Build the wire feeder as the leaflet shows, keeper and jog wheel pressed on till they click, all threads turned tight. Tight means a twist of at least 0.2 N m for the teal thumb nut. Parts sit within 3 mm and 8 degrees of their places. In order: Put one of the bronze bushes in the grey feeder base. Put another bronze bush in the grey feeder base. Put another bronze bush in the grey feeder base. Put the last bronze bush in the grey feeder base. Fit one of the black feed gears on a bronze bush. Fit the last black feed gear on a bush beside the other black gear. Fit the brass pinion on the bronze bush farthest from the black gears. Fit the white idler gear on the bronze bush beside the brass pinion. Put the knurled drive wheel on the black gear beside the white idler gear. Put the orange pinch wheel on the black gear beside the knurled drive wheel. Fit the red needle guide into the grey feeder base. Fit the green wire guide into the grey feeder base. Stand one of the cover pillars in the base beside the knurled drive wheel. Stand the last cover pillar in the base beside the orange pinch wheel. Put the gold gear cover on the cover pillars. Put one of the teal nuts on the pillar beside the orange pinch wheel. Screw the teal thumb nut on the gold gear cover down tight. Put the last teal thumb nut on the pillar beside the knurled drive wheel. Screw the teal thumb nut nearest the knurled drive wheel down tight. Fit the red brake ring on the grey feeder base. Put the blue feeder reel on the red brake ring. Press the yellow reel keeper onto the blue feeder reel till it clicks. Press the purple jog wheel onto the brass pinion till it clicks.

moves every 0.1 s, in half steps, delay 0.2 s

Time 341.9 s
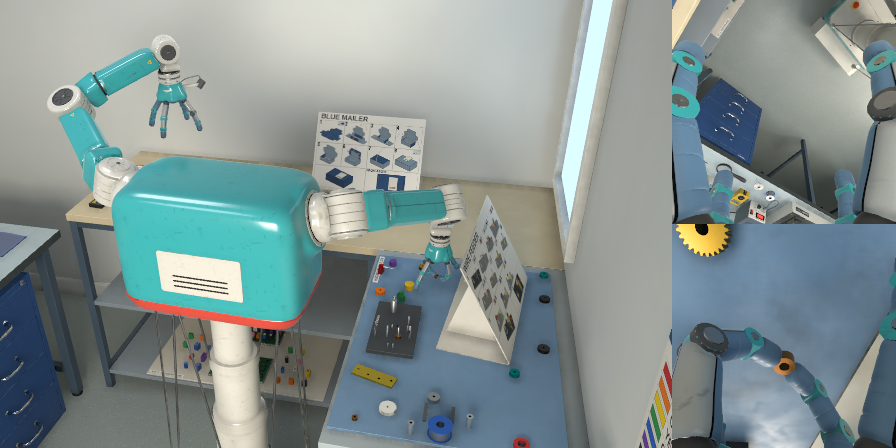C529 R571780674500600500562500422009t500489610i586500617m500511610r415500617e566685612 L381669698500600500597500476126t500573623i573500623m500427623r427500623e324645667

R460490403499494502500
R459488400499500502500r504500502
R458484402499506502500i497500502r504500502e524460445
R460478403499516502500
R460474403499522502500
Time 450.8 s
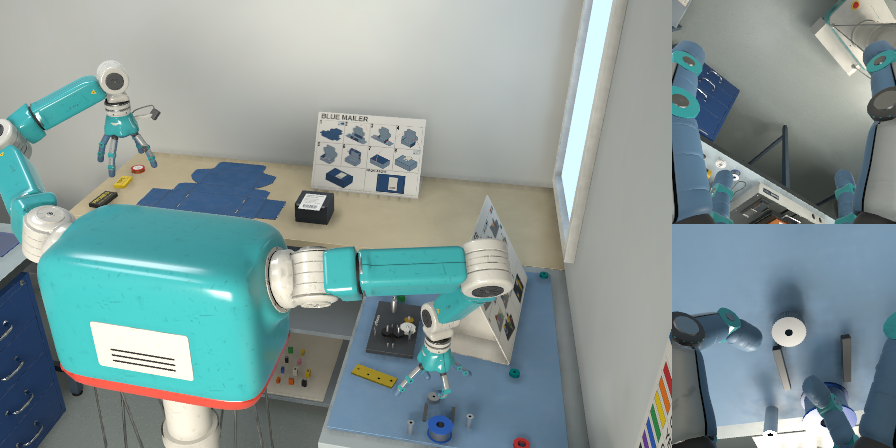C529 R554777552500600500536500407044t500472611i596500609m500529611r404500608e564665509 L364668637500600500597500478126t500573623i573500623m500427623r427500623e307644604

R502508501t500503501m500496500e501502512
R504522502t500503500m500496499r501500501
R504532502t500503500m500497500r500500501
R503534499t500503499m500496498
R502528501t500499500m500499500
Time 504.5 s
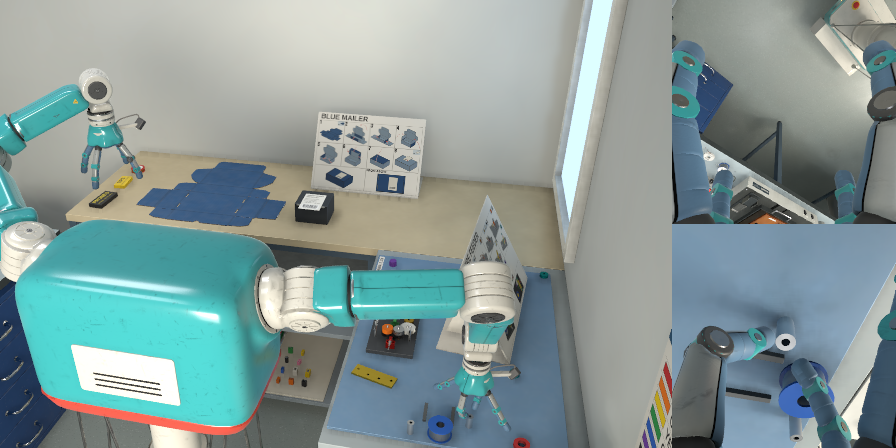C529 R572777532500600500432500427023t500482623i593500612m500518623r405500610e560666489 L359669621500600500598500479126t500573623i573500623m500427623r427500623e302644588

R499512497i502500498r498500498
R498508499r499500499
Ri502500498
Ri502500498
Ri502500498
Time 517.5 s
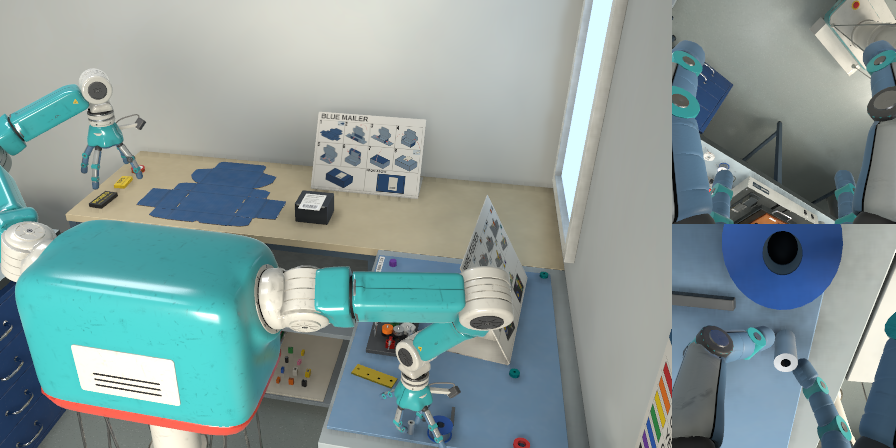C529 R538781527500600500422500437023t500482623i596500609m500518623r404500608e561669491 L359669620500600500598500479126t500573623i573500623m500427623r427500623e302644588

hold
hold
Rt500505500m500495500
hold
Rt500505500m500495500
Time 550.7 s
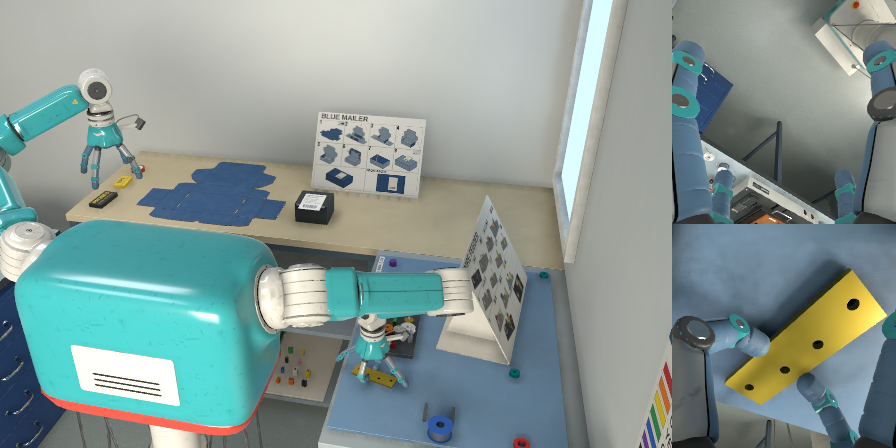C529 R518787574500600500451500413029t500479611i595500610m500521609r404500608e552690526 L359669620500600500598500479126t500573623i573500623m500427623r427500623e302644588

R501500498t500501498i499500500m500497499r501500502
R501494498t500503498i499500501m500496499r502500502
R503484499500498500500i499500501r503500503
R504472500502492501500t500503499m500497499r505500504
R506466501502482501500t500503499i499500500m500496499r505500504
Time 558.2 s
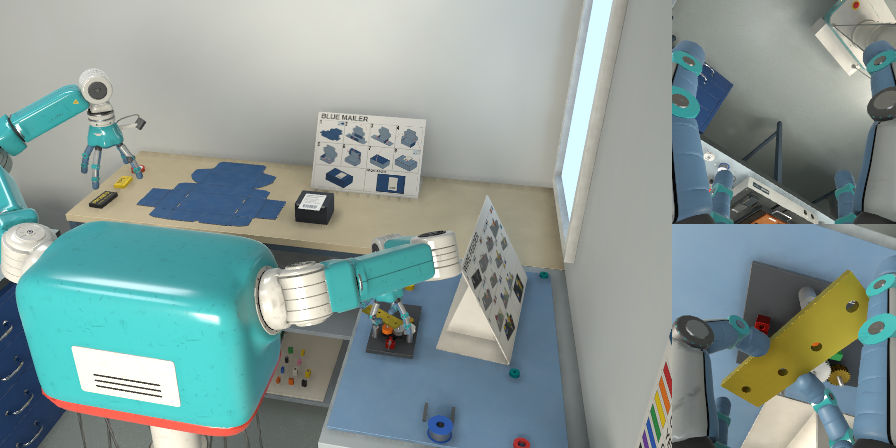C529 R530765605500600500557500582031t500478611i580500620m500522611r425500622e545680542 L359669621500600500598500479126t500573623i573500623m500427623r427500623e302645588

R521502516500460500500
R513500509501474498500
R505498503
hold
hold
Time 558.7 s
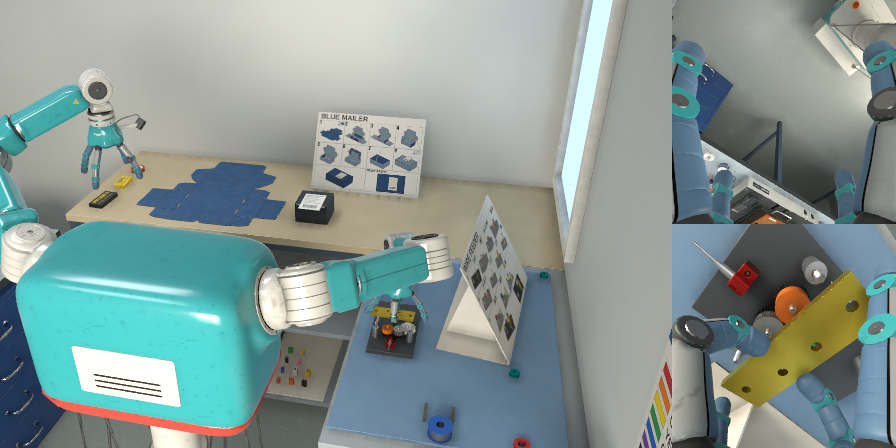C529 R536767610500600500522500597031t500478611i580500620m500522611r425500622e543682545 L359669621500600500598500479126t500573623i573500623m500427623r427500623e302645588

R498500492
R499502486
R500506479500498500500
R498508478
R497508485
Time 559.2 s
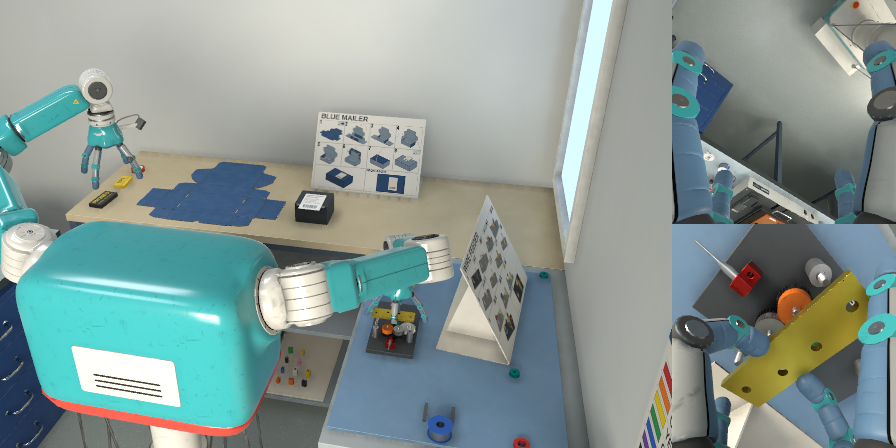C529 R535768608501600500522500597031t500478611i580500620m500522611r425500622e544682543 L359669621500600500598500479126t500573623i573500623m500427623r427500623e302645588

R497508494
R499508497
R501506498t500513491m500482490
R499508497
R499510497
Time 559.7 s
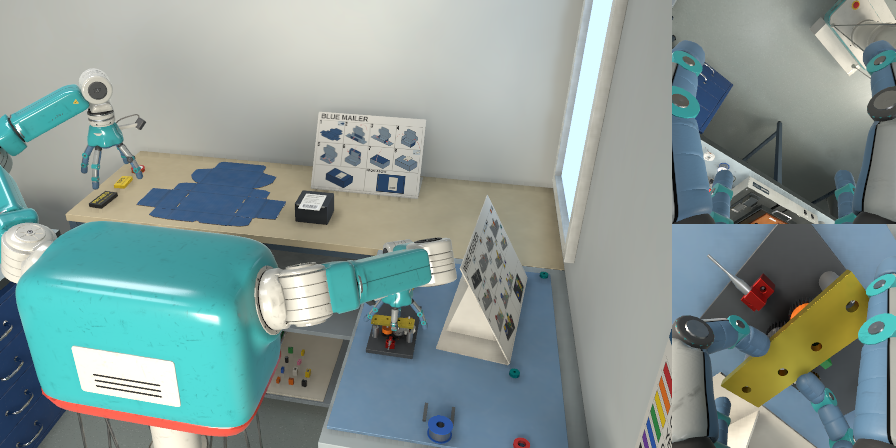C529 R535771606501600500522500598031t500478611i580500620m500522611r425500622e544683542 L359669621500600500598500479126t500573623i573500623m500427623r427500623e302645588

R498514499
R500516500t500511492m500481488
R500512500
R500506500
hold
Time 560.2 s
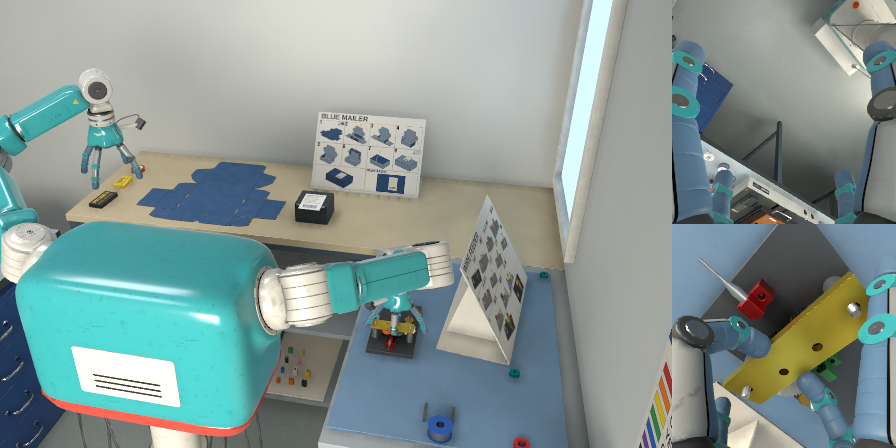C529 R535775606501600500522500598031t500479610i580500620m500523612r425500622e543686543 L359669620500600500598500479126t500573623i573500623m500427623r427500623e302645588

hold
Rt500506496i502500499m500490495
Rt500501500i501500500m500499500
Rt500498500m500501500
Rt500497500m500503500
Rt500496500m500505500
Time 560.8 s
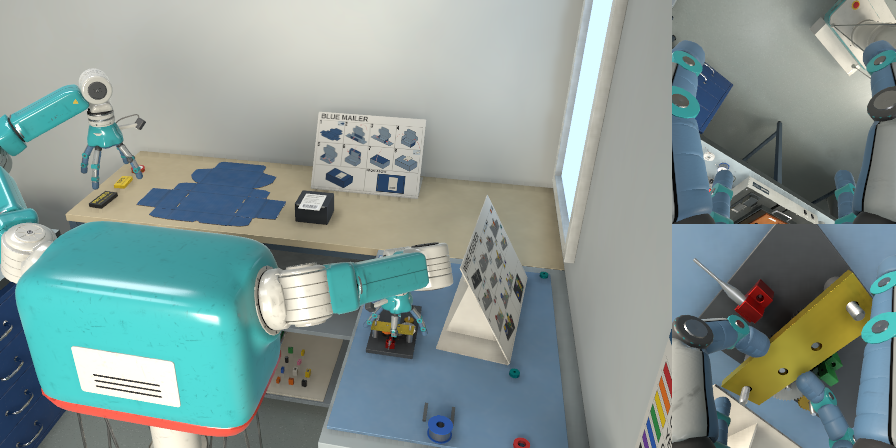C529 R535775606501600500522500598032t500477611i581500620m500522611r425500622e543686543 L359669620500600500598500479126t500573623i573500623m500427623r427500623e302645588

Rt500496500m500505500r499500499
Rt500498500i506500496r492500496
Ri509500494r489500494
Ri511500492r485500491
Ri510500492
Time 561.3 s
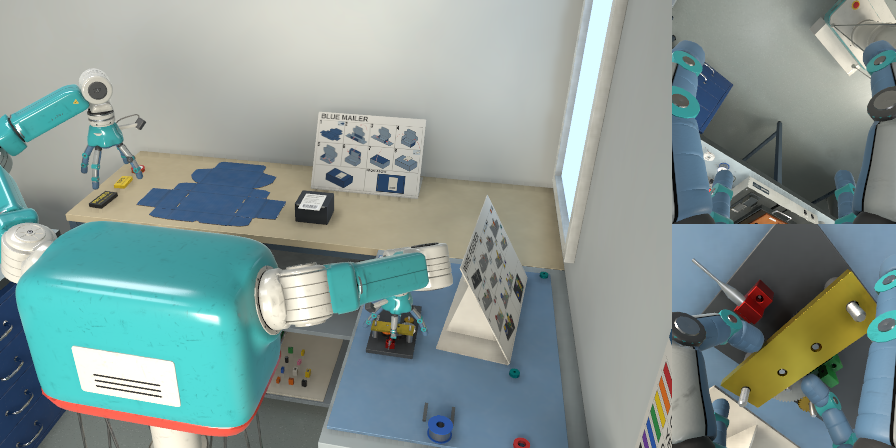C529 R535776606500600500522500598041t500473611i585500617m500528611r419500619e543686543 L359669621500600500598500479126t500573623i573500623m500427623r427500623e302645588

R499490497i507500494r492500495
R499480497i506500495m500499500r495500496
R504474505500504500500i505500495r496500497
R510472515500512500500i503500497r498500498
R515474522500520500500i502500498r497500497
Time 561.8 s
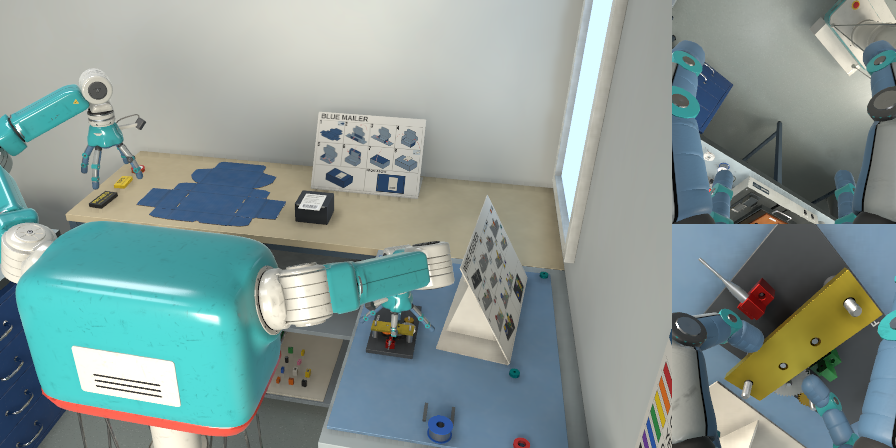C529 R536772607501600500524500597041t500473611i594500610m500527611r406500611e544685543 L359669620500600500598500479126t500573623i573500623m500427623r427500623e302645588

R522476523500526500500i503500497
R528480515500528500500r497500497
R530484503502530501500
R526490498502528501500e501492498
R516496500500526500500
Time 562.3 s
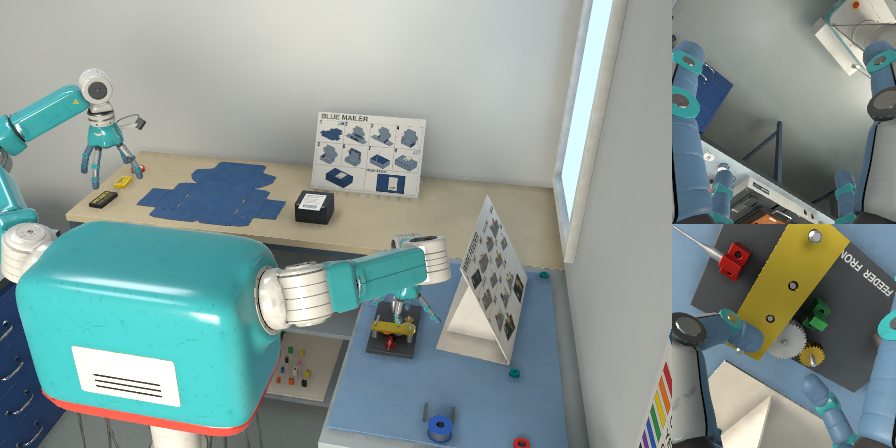C529 R542767611500600500545500589041t500473611i593500611m500527611r406500611e543683545 L359669621500600500598500479126t500573623i573500623m500427623r427500623e302645588

R508500507500520500500
R504502505500516500500
R503500504501510498500
hold
hold
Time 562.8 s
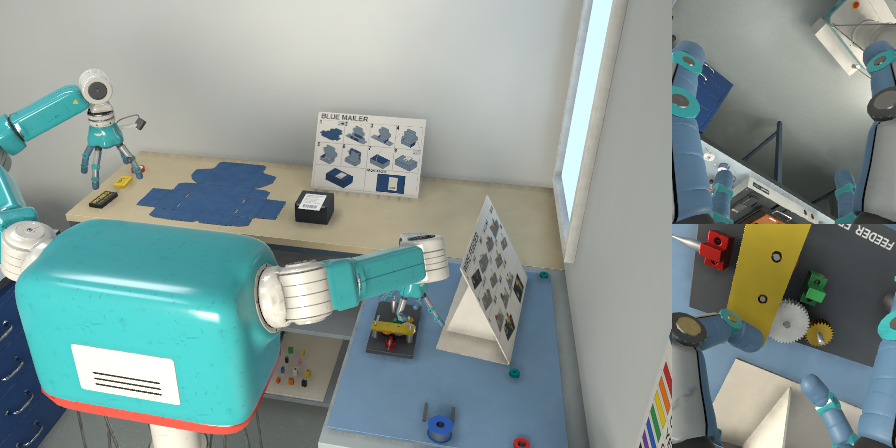C529 R545768612500600500561500580041t500473611i593500611m500527611r406500610e541683546 L359669621500600500598500479126t500573623i573500623m500427623r427500623e302644588

R499496497500500500500
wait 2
Rt500499501i502500498m500501500r498500498
Rt500495506i499500501m500506505r501500501
Rt500483511i492500506m500520512r508500506
Rt500466512i485500509m500531512r516500510
Rt500465507i482500510m500535507r519500511
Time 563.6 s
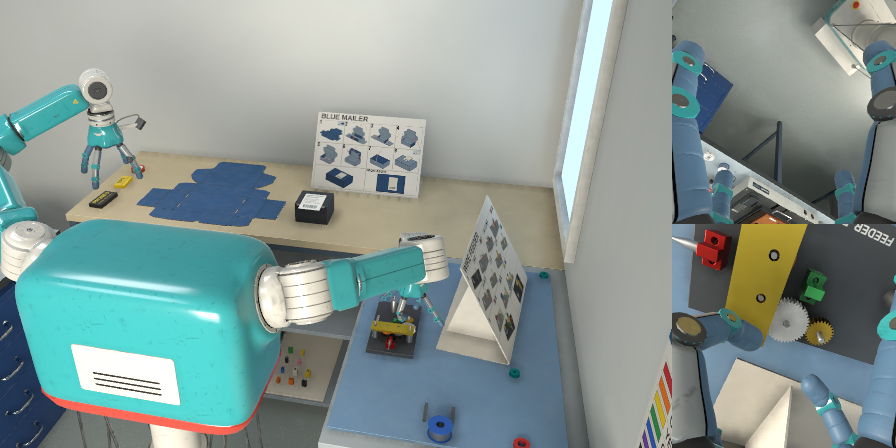C529 R545768612500600500561500580047t500470615i592500612m500530614r407500612e541683546 L359669621500600500598500479126t500573623i573500623m500427623r427500623e302644588

Rt500473501m500525501r514500507
Rt500485498m500516498
hold
Rm500504499
R498494499t500504500i495500500m500496500r505500500
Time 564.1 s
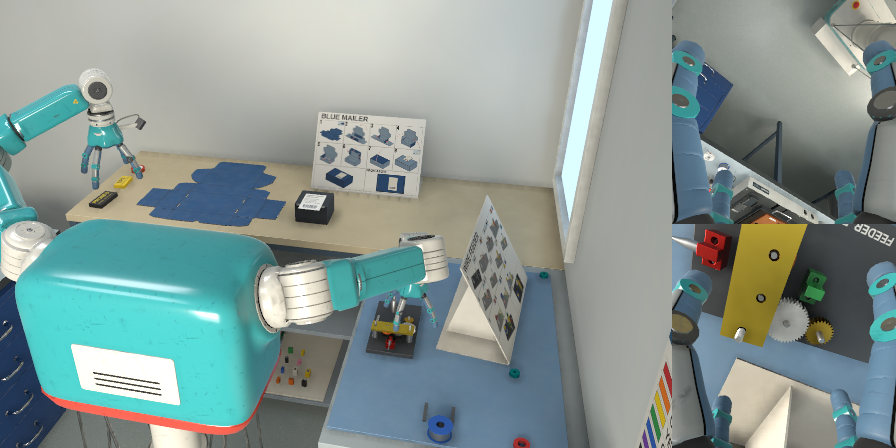C529 R545768612500600500561500580126t500428623i574500623m500571623r427500623e541683546 L359669621500600500598500479126t500573623i573500623m500427623r427500623e302644588

R498476499t500513500i487500500m500488500r513500500
R501454498i488500500m500488500r512500500
R501430498t500510500i489500500m500489500r511500500
R499414497t500506500i489500500m500489500r511500500
R499400497t500505500i488500500m500489500r512500500
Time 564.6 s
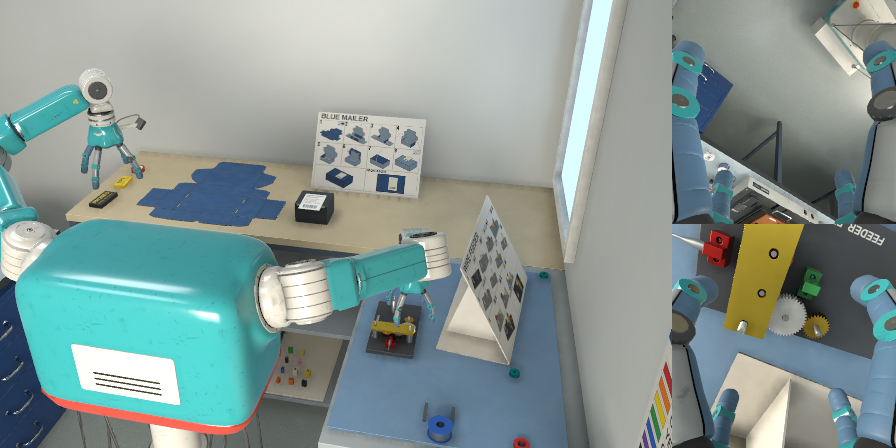C529 R545761612500600500561500580108t500439623i561500623m500560623r439500623e544678544 L359669621500600500598500479126t500573623i573500623m500427623r427500623e302644588

R502392496499502502500t500505500i489500500m500489500r511500500
R506390489499508502500t500506500i489500500m500489500r511500500
R512392477500514500500t500507500i488500500m500489500r512500500
R522402460503522499500t500508500i488500500m500488500r512500500
R532410445504532500500t500509500i488500500m500488500r512500500
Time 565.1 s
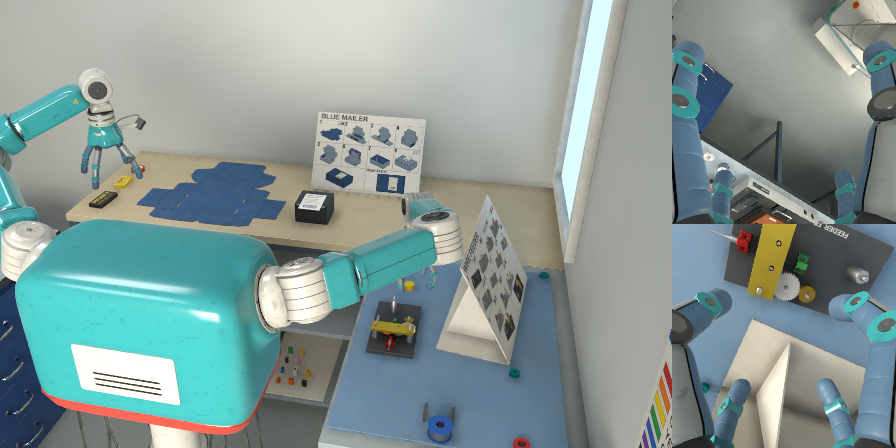C529 R545733611500600500564500577083t500448623i545500623m500544623r455500623e549663538 L359669621500600500598500479126t500573623i573500623m500427623r427500623e302644588

R540424431504542500500t500509500i488500500m500488500r512500500
R544436419503550499500t500511500i488500500m500489500r512500500
R547452414503554499500t500512500i494500500m500494500r506500500
R550466409503558499500t500512500i495500500m500495500r505500500
R551484402503562499500t500503500i496500499m500495499r504500499
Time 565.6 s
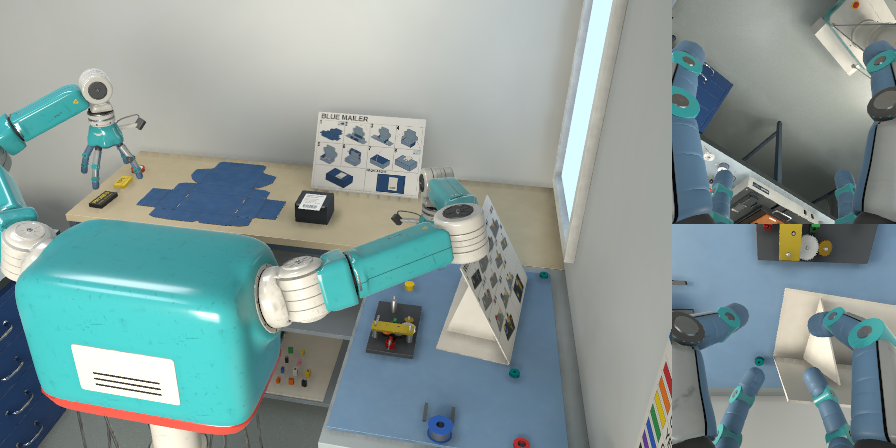C529 R556713593502600504588497548052t500463623i528500624m500528624r472500624e556652516 L359669620500600500598500479126t500573623i573500623m500427623r427500623e302644588

R549496402503564499500t500507497i486500495m500486495r514500495
R547504401501566498500t500504499i498500499m500499499r502500499
R547506401501566498500t500509497i491500496m500491496r509500496
R548510403502564496500t500500501i506500502m500506502r494500502
R549514402502562496500t500501500i499500500m500499500r501500500
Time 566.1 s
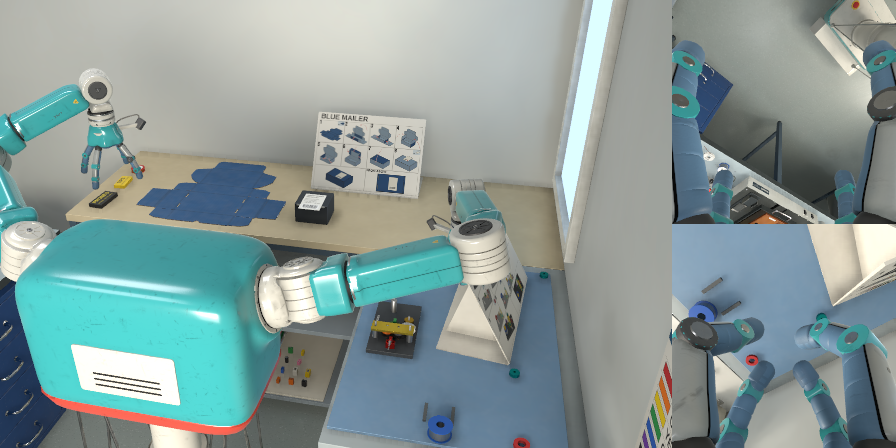C529 R570711566506600504599495489032t500474622i519500621m500519621r481500621e557647490 L359669620500600500598500479126t500573623i573500623m500427623r427500623e302644588

R546516402500558496500t500499502i507500503m500507503r493500503
R546520404500552496500e481492439
R545526406500546496500
R544528408499544497500m500502500
R541528413499538497500
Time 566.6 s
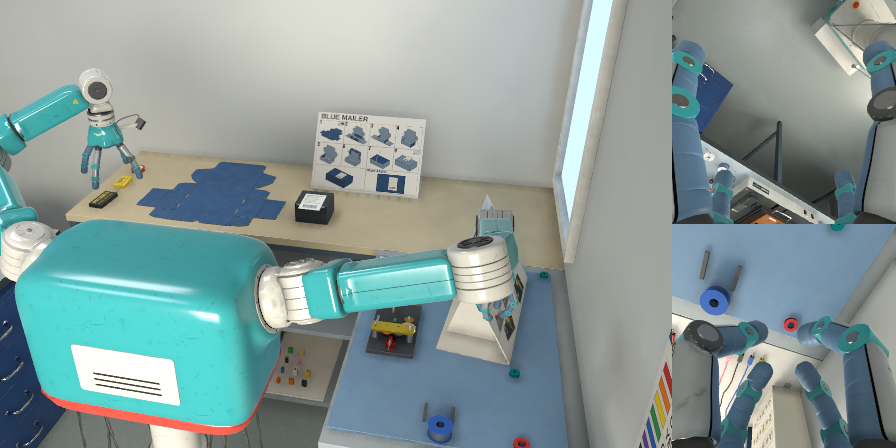C529 R584717537511599501576492436035t500476623i524500623m500524623r476500623e552644472 L359669620500600500598500479126t500573623i573500623m500427623r427500623e302644588

R536524426500532496500
R526518444499524497500
R519512458499518497500
R510504478
R504500493500502500500
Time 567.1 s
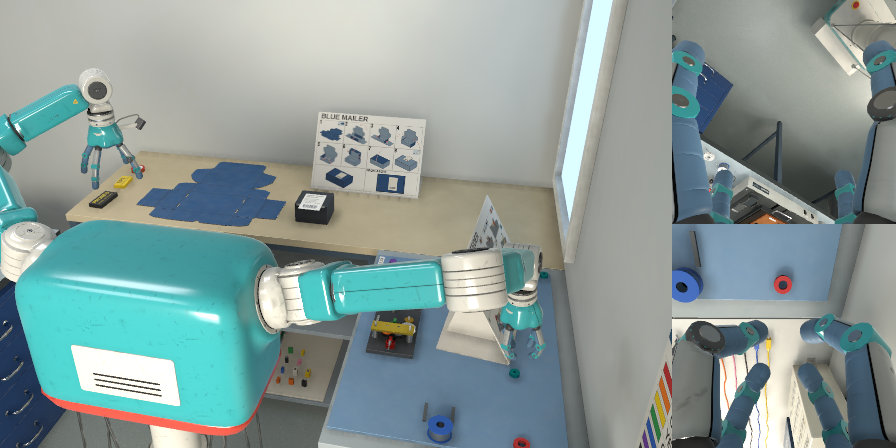C529 R593724519514599497555490417036t500476623i525500623m500524623r476500623e548642466 L359669620500600500598500479126t500573623i573500623m500427623r427500623e302644588

R501498498
hold
hold
B503500500
B509500500
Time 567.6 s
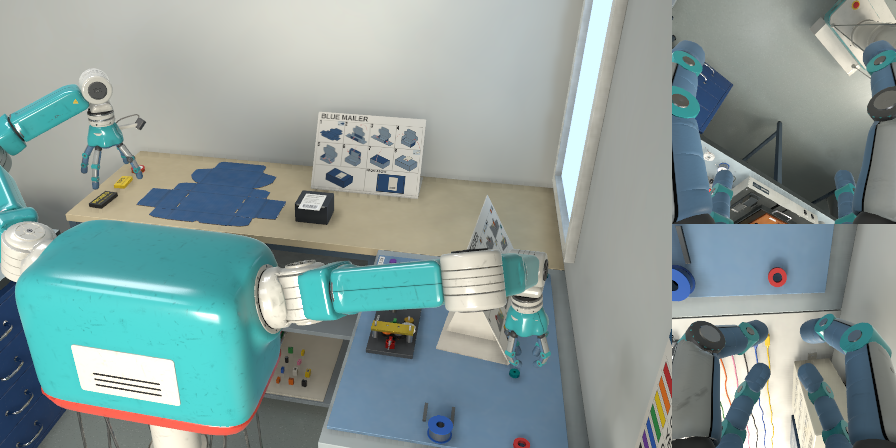C529 R594724518514599497554490416036t500476623i525500623m500524623r476500623e548642465 L359669620500600500598500479126t500573623i573500623m500427623r427500623e302644588

B516500500
B522500500
B528500499
B534500499
B540500499
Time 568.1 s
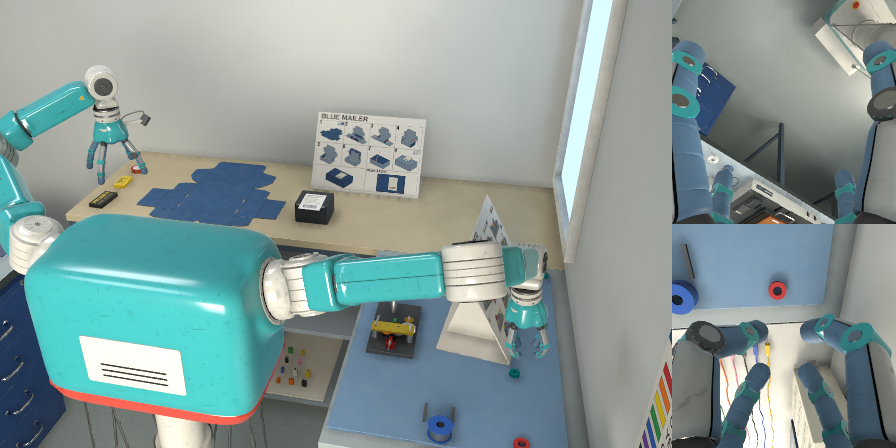C529 R596724528514599497554490416036t500476623i525500623m500524623r476500623e550641475 L361669630500600500598500479126t500573623i573500623m500427623r427500623e304644597

B546500499
B551500498
B556500498
B559500498
B563500498
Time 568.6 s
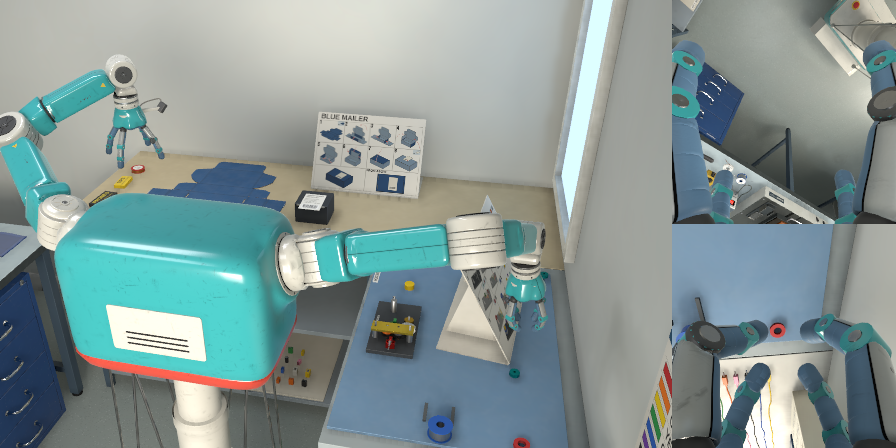C529 R602724556514599497554490416036t500476623i525500623m500524623r476500623e556642500 L368669659500600500598500478126t500573623i573500623m500427623r427500623e310644623

B566500499
B568499499
B570499499
B571499501
B573500502
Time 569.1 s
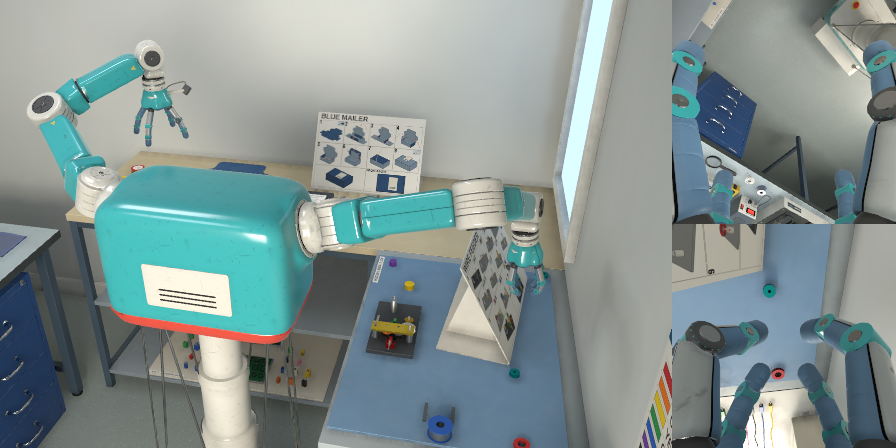C529 R610724587513599497553490416036t500476623i525500623m500524623r476500623e564642534 L376669692500600500597500477126t500573623i573500623m500427623r427500623e319644660

B572500501
B571500501
B570500500
B569500500
B566500499
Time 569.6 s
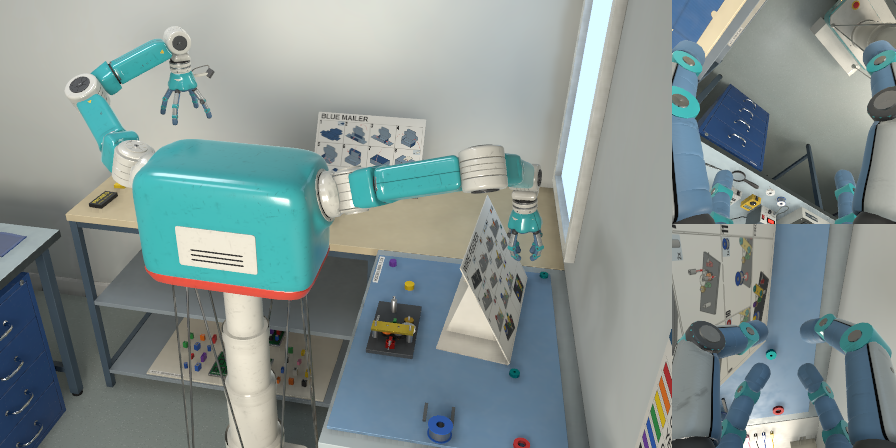C529 R619724625514599497553490416036t500476623i525500623m500524623r476500623e573642573 L385669730500600500597500477126t500573623i573500623m500427623r427500623e328644698

B562500499
B560500499
B555500498
B551500498
B546499499
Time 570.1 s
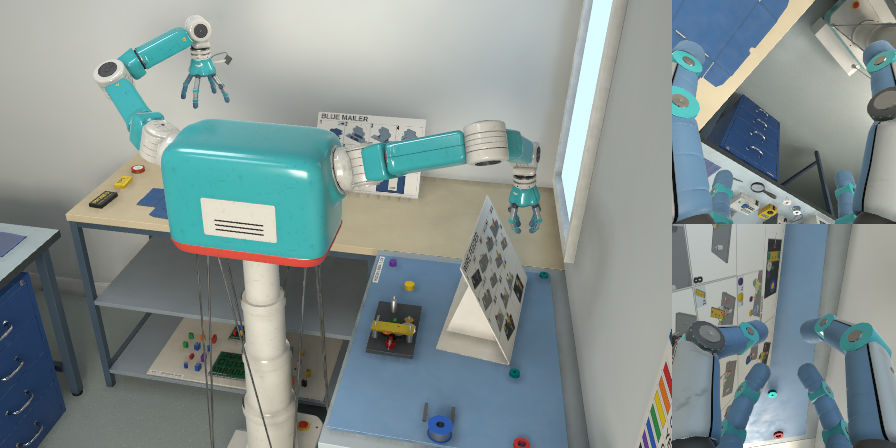C529 R627724658513599497553490416036t500476623i525500623m500524623r476500623e581642606 L393669764500600500597500477126t500573623i573500623m500427623r427500623e336644732

B541499499
B534499501
B529499502
B522499502
B516499502
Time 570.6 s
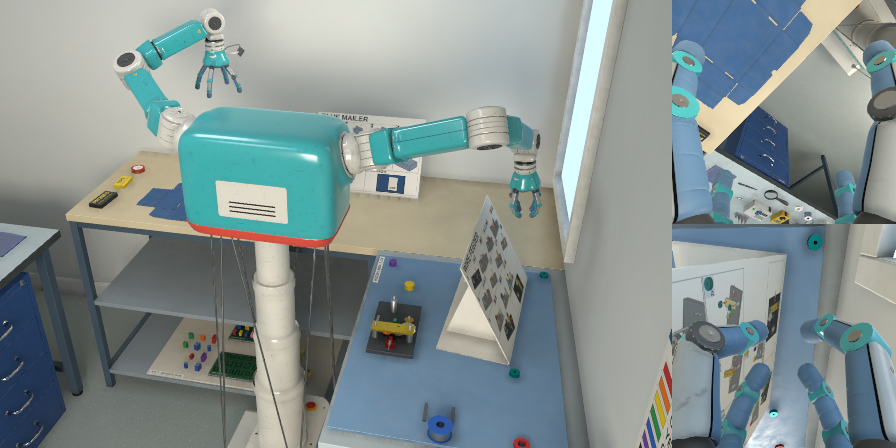C529 R632724677513599497552490415036t500476623i525500623m500524623r476500623e585641625 L399669785500600500597500477126t500573623i573500623m500427623r427500623e342644753

B509499502
hold
hold
hold
hold
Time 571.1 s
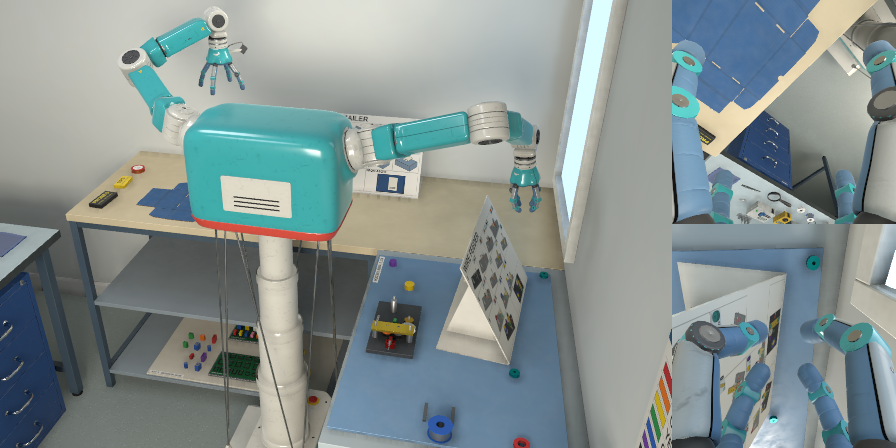C529 R633724682513599497553490416036t500476623i525500623m500524623r476500623e587641630 L400669789500600500597500477126t500573623i573500623m500427623r427500623e343644757

hold
R506506505500494500500 B500500500
R512516506500490500500
R522532505500498500500
R531544501500506500500
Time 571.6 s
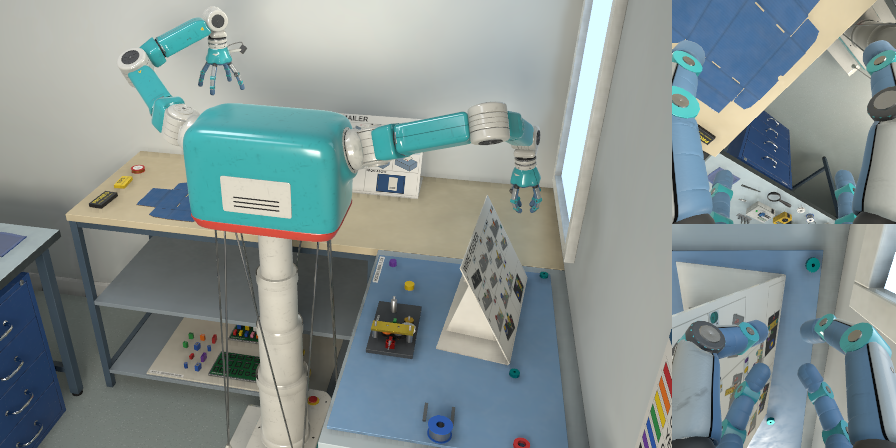C529 R634726684514599497556490418036t500476623i525500623m500524623r476500623e588642632 L400669789500600500597500477126t500573623i573500623m500427623r427500623e343644757

R536564501
R535580502
R535586502
R535588502
R532588499
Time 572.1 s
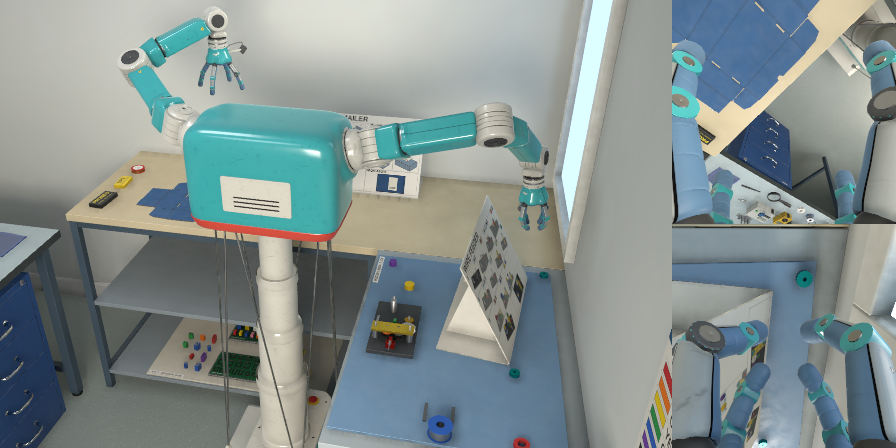C529 R644745685513599497554490416036t500476623i525500623m500524623r476500623e595649645 L400669789500600500597500477126t500573623i573500623m500427623r427500623e343644757

R531586496
R528578494
R522568493
R516552495
R511536497
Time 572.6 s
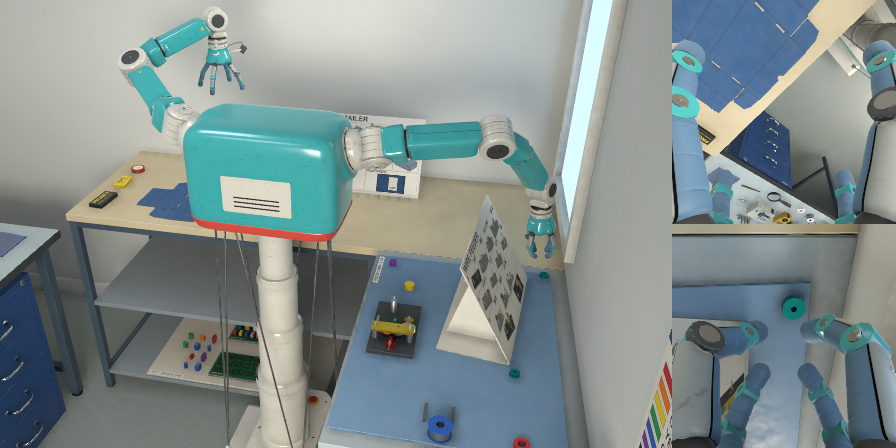C529 R651768684513599497554490416036t500476623i525500623m500524623r476500623e599665659 L400669789500600500597500477126t500573623i573500623m500427623r427500623e343644757

R506518497
hold
R500498500
hold
R500500500t500501500i499500500m500499500r502500500
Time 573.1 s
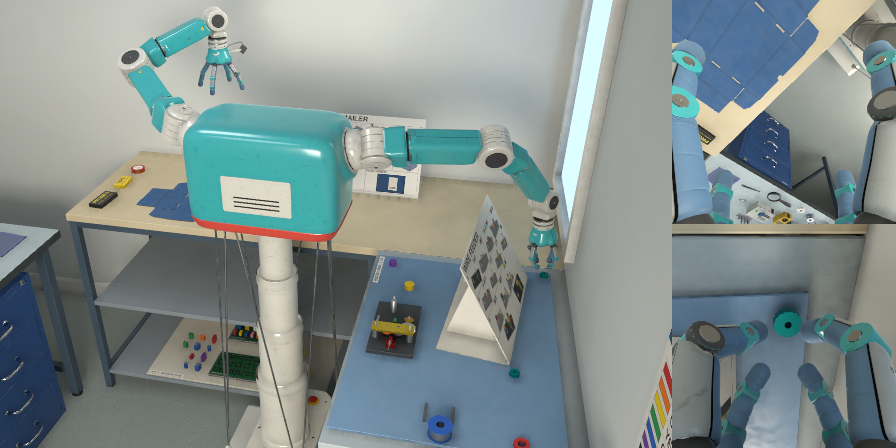C529 R653774684513599497554490416036t500476623i525500623m500524623r476500623e600670661 L400669789500600500597500477126t500573623i573500623m500427623r427500623e343644757

R503508499t500504499i493500498m500494499r507500498
R507518499498498499500t500501500i499500500m500499500r501500500
R507528499
R506534501500500500500
R504528500
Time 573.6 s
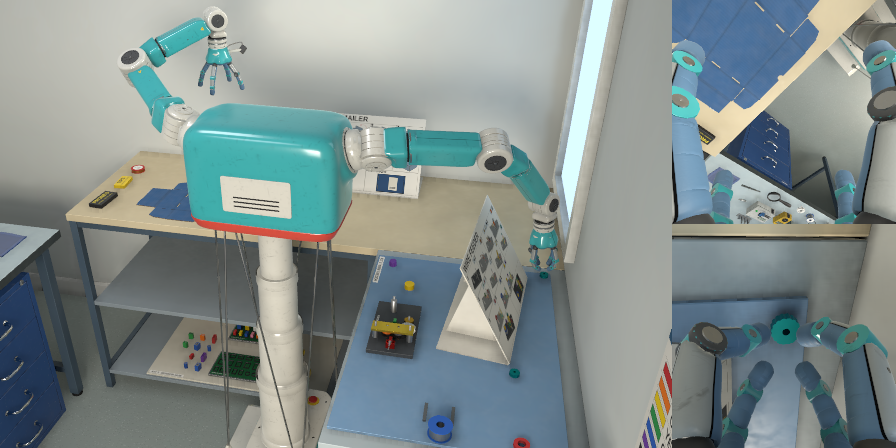C529 R654778684513599496554490417032t500477623i522500623m500522623r478500623e599675663 L400669789500600500597500477126t500573623i573500623m500427623r427500623e343644757

R503518499
R502512496
R499506497
R501502498
hold
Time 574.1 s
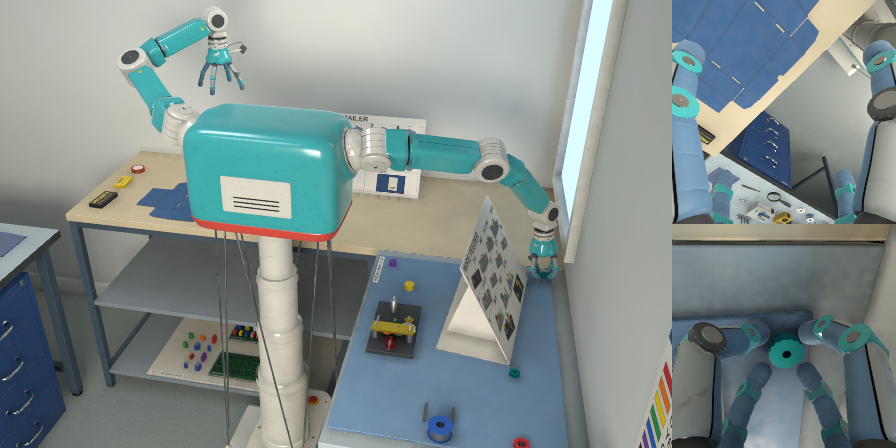C529 R655783684513599497554490416033t500477623i523500623m500523623r477500623e599681665 L400669789500600500597500477126t500573623i573500623m500427623r427500623e343644757

hold
hold
Rt500505500i495500500m500496500r505500500
hold
Rt500505500i495500500m500496500r505500500
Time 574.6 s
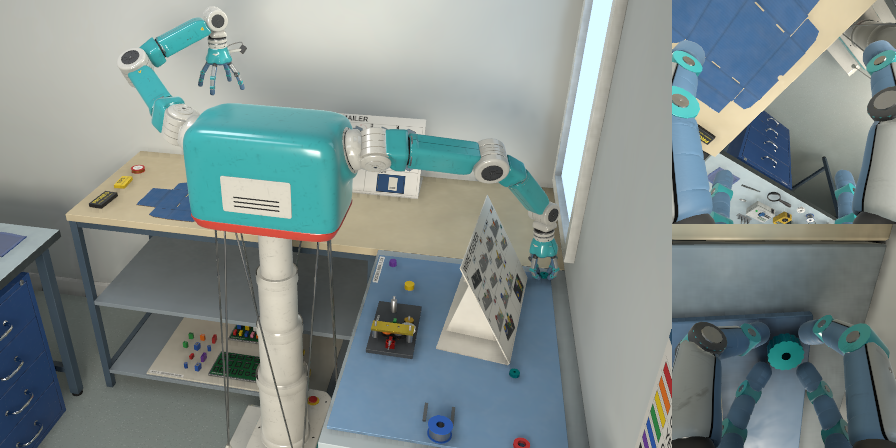C529 R655784684513599497554490416032t500478623i523500623m500523623r478500623e599681665 L400669789500600500597500477126t500573623i573500623m500427623r427500623e343644757

Rt500505500i494500500m500495500r506500500
hold
Rt500502499i496500498m500498499r503500498
R498498499t500506497i490500495m500491496r510500495
Rt500510494i484500491m500485492r516500491
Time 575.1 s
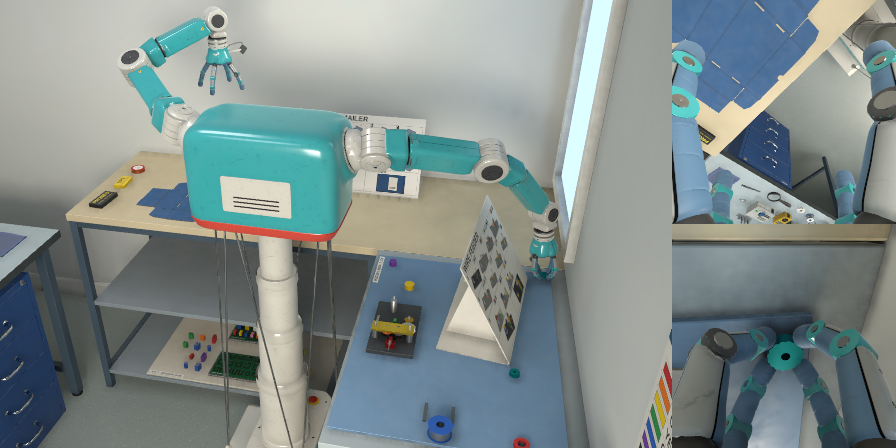C529 R655784684513599497554490416023t500483624i518500624m500519623r482500624e599681665 L400669789500600500597500477126t500573623i573500623m500427623r427500623e343644757

R500494500t500511494i483500491m500484492r517500491
R498486499
R496472500
R493458501e501450494
R485442503
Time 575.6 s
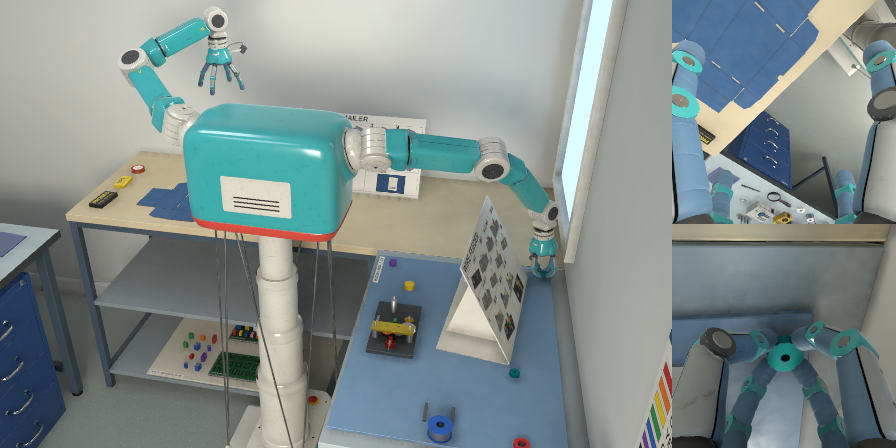C529 R655781684513599497554490416020t500484623i517500623m500518622r483500623e599678664 L400669789500600500597500477126t500573623i573500623m500427623r427500623e343644757

R478424504
R478410504
R483402502
R491396500
R496394500
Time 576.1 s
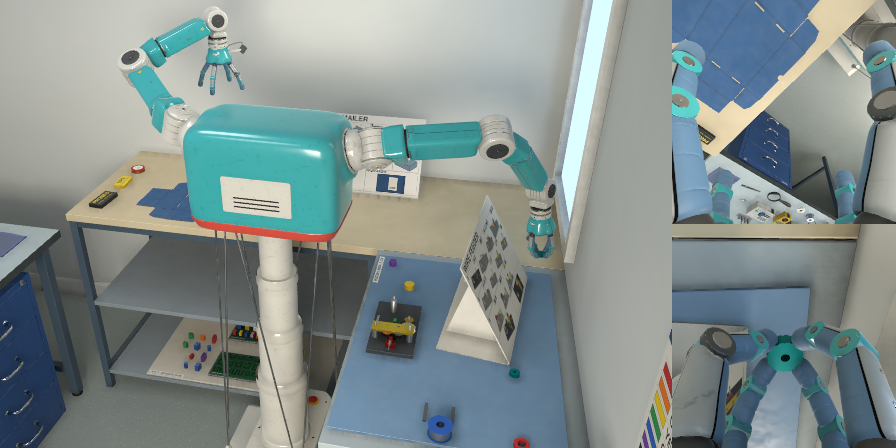C529 R650760685514599497554490417020t500484623i517500623m500518622r483500623e598658656 L400669789500600500597500477126t500573623i573500623m500427623r427500623e343645757

R496394503
R494394503
R481402510502494501500
R459414519502486501500
R436432527499480502500
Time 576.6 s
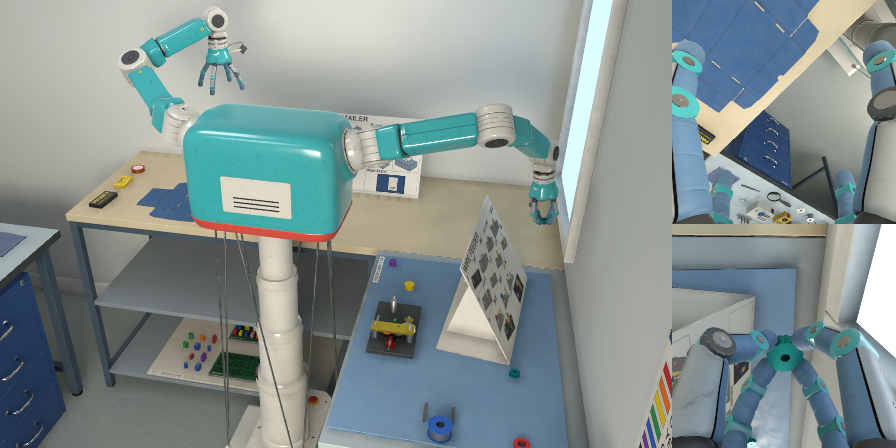C529 R648732687514599497556490417020t500484623i517500623m500518622r483500623e593647642 L400669789500600500597500477126t500573623i573500623m500427623r427500623e343645757

R420454537499478502500
R416464540500490500500
R426462534500510500500
R435456529499520502500
R443456527499522502500
